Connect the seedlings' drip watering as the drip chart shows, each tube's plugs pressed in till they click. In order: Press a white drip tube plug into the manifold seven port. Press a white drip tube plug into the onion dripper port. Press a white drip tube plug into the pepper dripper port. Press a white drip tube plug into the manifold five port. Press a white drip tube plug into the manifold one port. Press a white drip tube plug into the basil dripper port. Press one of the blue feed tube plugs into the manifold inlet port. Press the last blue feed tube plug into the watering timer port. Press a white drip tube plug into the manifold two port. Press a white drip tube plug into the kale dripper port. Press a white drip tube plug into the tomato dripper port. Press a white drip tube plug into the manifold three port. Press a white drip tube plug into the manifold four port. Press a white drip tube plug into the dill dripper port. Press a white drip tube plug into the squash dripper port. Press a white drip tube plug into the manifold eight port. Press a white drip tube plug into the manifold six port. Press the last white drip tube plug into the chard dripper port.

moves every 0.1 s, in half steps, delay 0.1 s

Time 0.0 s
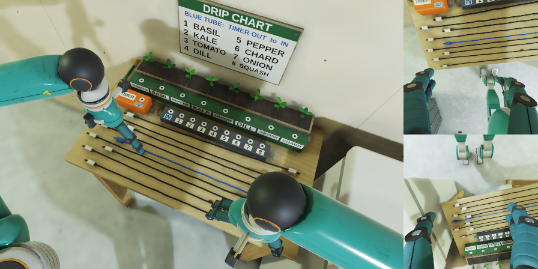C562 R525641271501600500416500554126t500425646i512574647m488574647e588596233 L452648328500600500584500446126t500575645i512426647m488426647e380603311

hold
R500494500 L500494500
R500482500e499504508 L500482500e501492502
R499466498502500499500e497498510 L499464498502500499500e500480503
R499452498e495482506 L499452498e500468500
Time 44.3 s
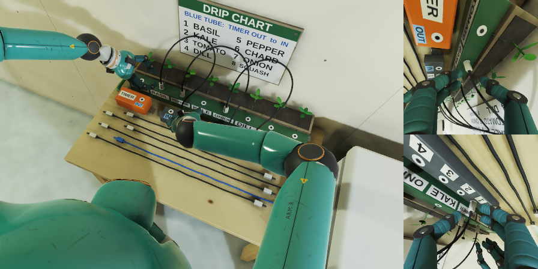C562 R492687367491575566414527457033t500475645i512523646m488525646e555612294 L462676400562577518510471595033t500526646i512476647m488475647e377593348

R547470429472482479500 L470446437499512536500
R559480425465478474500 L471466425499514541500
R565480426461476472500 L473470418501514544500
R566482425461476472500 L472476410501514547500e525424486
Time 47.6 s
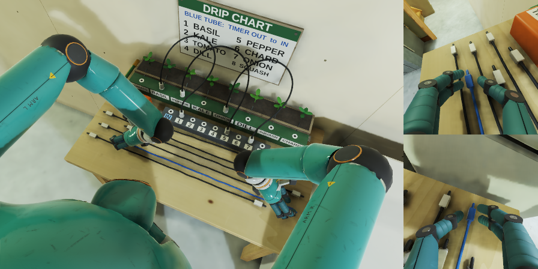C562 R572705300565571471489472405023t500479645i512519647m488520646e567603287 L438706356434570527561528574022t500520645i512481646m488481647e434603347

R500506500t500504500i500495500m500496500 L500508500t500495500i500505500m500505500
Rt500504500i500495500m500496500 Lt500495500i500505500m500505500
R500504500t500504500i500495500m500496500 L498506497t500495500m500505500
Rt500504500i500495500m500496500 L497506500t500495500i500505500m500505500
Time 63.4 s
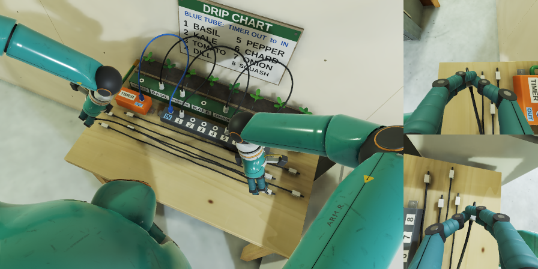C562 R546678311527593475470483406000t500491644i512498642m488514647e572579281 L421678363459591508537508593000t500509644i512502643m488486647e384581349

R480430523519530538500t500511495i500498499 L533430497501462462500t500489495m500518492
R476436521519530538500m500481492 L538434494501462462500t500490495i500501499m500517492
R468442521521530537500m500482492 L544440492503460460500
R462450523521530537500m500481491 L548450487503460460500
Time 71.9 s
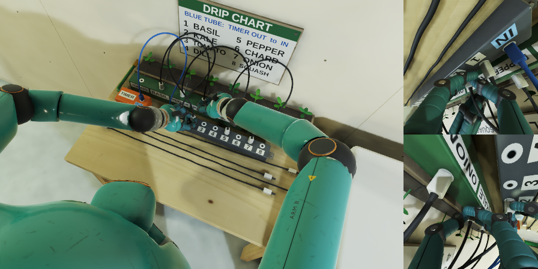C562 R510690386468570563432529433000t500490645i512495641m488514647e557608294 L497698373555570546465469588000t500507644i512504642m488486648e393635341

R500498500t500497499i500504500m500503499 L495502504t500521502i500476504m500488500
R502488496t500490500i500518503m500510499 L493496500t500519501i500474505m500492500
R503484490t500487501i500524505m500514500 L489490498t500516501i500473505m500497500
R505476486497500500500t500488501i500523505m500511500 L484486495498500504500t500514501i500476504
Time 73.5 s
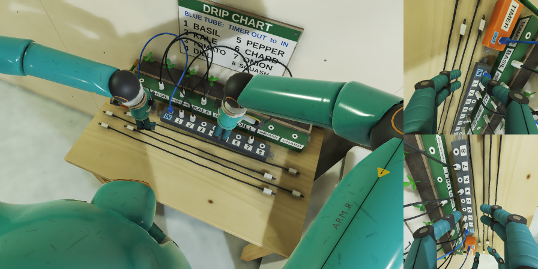C562 R522663344501598520461519410034t500474645i512525647m488525646e564567285 L464680363508596525517474595035t500527645i512475647m488475646e388601351

R556546435463484465500e474508525 L425518507490524550500e522484506
R567564447465484464500e473530530 L421530512490524550500
R574572452465484464500e473544533 L420534517490524550500
R575580451466484465500e472556536 L419540516490524550500
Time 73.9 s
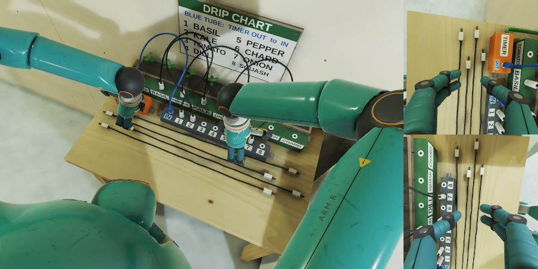C562 R534671329525597496475503403034t500474645i512525647m488525646e560568289 L448683364477595521541491591035t500527645i512475647m488475646e393598352

R575580451466484465500e471564534 L418542514489524548500
R570574457469484466500e478578527 L424540515491524547500
R561572461471486469500e487592520 L434542512493522543500
R544572469475488474500e491598512 L453546508494518535500
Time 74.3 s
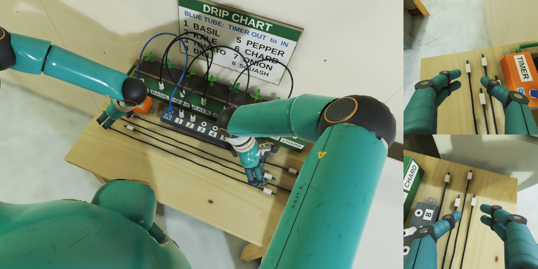C562 R550687319550584478485484403034t500474645i512525647m488525646e555582296 L430691368448583521556514582035t500527645i512475647m488475646e398602352

R526562481482490479500e486586508 L472546503495514526500
R510542493490494487500 L488536501498508517500
R502528496495496494500 L494528499500504510500
R500514500498498497500 L499514498
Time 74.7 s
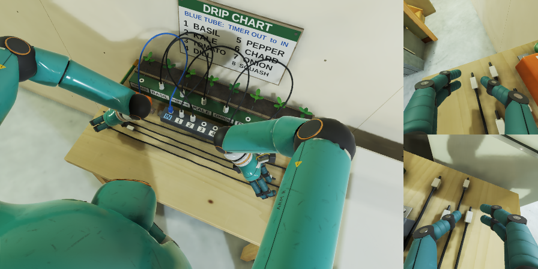C562 R557699314563572470487472405034t500474645i512525647m488525646e552599298 L423700370434571525560529575035t500527645i512475647m488475646e404609352

hold
L500500500500500500500
hold
Rt500504500i500496500m500496500 L500502500t500496500i500505500m500504500
R499508498t500505500i500495500 L503510500500502500500t500495500i500506500m500505500
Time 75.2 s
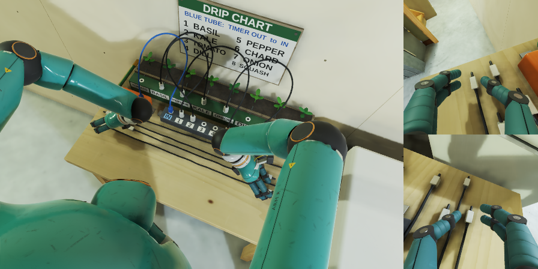C562 R557701314565570470488471405034t500474645i512525647m488525646e551601298 L423702369433570525560530574035t500527645i512475647m488475646e406611351

R497516500500498500500i500495500m500495500 L504520502t500495500
R497518500t500505500i500495500m500496500 L504520502500502500500t500495500i500506500m500505500
R497514500t500505500i500495500m500496500 L503516500500502497500t500495500i500506500m500505500
R499510498t500505500i500495500m500496500 L500512500t500495500i500506500m500505500
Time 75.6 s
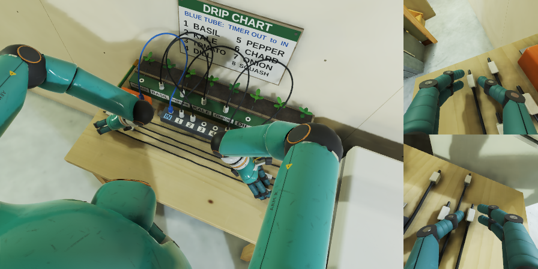C562 R557704314565570471489471405023t500480645i512519647m488520646e550603298 L423705370434570526561530573023t500521645i512481647m488480646e407613351

R500508500t500505500i500495500m500496500 L499510498t500495500i500506500m500505500
R500506500t500505500i500495500m500496500 L500506500t500495500i500506500m500505500
R500506500t500505500i500495500m500496500 L500504500t500495500i500506500m500505500
Rt500505500i500495500m500496500 L500504500t500495500i500506499m500505500
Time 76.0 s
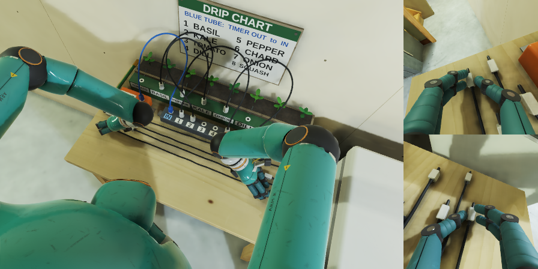C562 R557705314565570471489471405012t500486645i512514647m488516646e550605298 L423707370434571526561529573010t500515645i512488647m488486647e407614351

R500502500t500505500i500495500m500495500e508506497 L500504500t500498500i500506499m500502500
R500502500t500499500i500495500m500501500 Lt500495498i500505498m500505498
Rt500499500i500495500 L499504498t500483491i500513494m500515493
Rt500506497i500496498m500494498 Lt500473484i500520489m500524488
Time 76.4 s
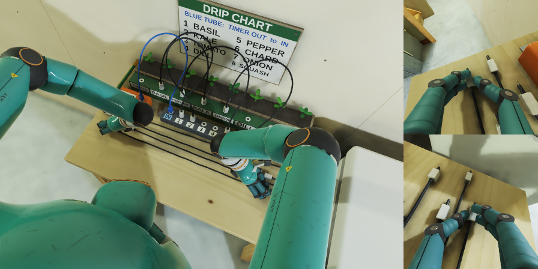C562 R557706314565570471489471405006t500488646i512508647m488515647e551606298 L423707370434570527561529573005t500512645i512493646m488487647e407614351

Rt500519491i500488494m500484494 Lt500470481i500522487m500526486
R498498501t500529483i500480488m500476489 L502500499i500516492m500527486
R498494501t500522488i500486493m500480491e509500496 L503494498t500477486i500510494m500526487
R498486501t500518491i500492496e512494493 L502486499t500479488i500509495
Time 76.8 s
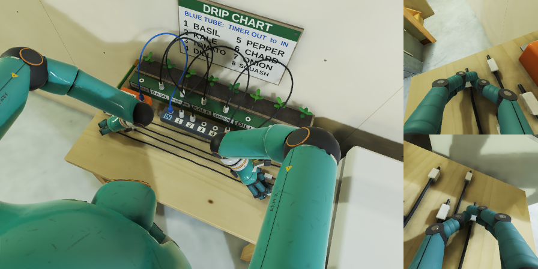C562 R557705314565570471489471405000t500494643i512499642m488516647e551606298 L424707370434571526561530573000t500507643i512503641m488486647e407614351

R498478501t500511495i500498499m500482493 L502478499t500485492i500505497m500522489
R498476501t500509496i500498499m500483493 L500476500t500490496i500501500m500518493
R499482498t500510495 L500482500t500492497i500500501m500517493
R500490500 L501490502
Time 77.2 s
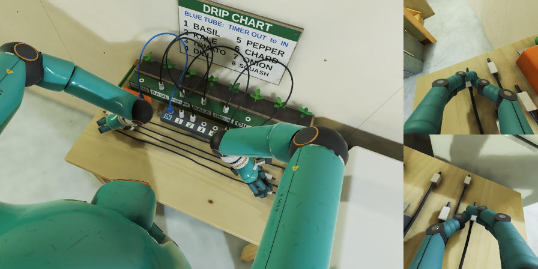C562 R556701314565570471489471405000t500493644i512500643m488515647e553603297 L424702369434571526561529573000t500509644i512502642m488486647e406611351

hold
R500500500 Lt500489495i500502499
hold
R500498500501500502500 L500498500
R497488500504504505500 L499486498499496496500
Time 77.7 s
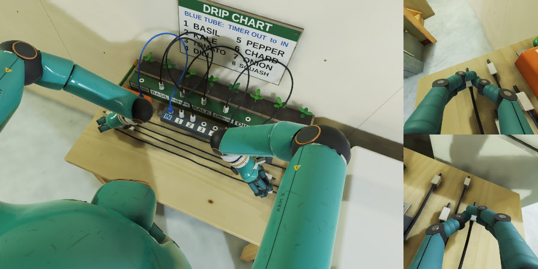C562 R556700314565570471489471405000t500493644i512500643m488515647e553602297 L424702370434571526561530573000t500509644i512502643m488486647e406611351

R496472501509512508500 L497470500496492488500
R490450500515522516500 L496448501492484476500
R484432499520530523500 L497430500489476468500
R478422501525534526500t500512494i500496498m500481492 L497416500489472463500t500488494i500503498m500519492
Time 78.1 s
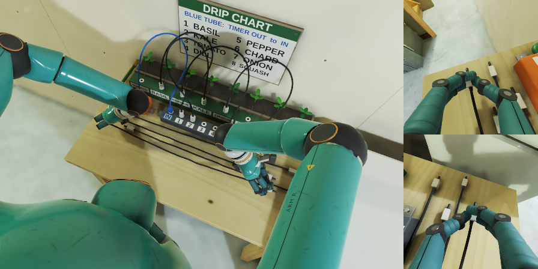C562 R555695314557576470483476404000t500493644i512500643m488515647e558596295 L423696369440577520559526576000t500509644i512502643m488486647e399605352

R472422506526536528500e554430452 L496418498487472460500t500484493i500506497m500521491
R463422511526538528500t500515493i500494497m500479491e545436453 L496420498487470460500t500481491i500508496m500523489
R452426513524538529500t500514493e539448455 L496424498487470460500t500479488i500510494m500526487
R444432515524536529500t500511495i500497499m500481492e533460457 L498430497487472460500t500476486i500512493m500528485
